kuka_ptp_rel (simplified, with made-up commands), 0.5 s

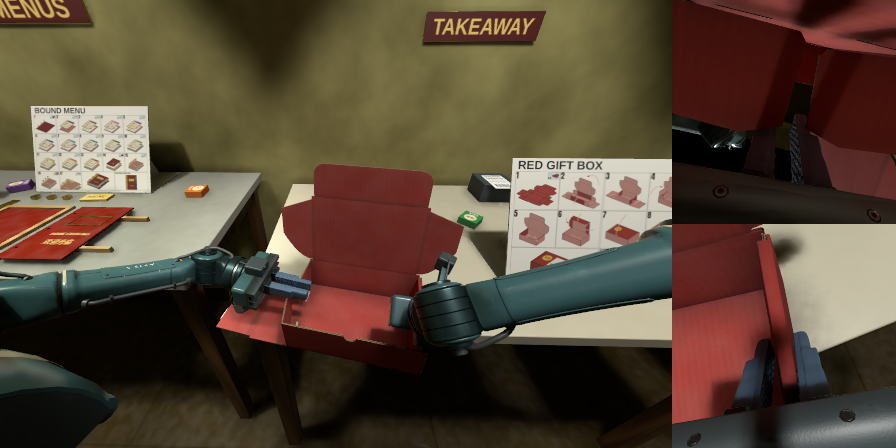R joints 108 17 -122 120 -125 67 -69, 440 -37 38, 57 3 -82, 8 -100 1, 19. L joints 49 70 -74 99 -10 56 -112, 414 183 76, 8 -99 -9, 100 8 1, 13. Torso joints 307. Base. Head 17 34. Camera 114 25 454, 80 24 -56, 29 -96 0

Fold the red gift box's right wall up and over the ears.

R: PTP_REL {A1 0.03, A2 1.52, A3 0.35, A4 0.71, A5 -0.58, A6 -1.10, A7 0.19}
R: GRIP(4.3)
L: PTP_REL {A1 -0.02, A2 0.04, A3 0.00, A4 0.08, A5 0.00, A6 -0.05, A7 -0.03}
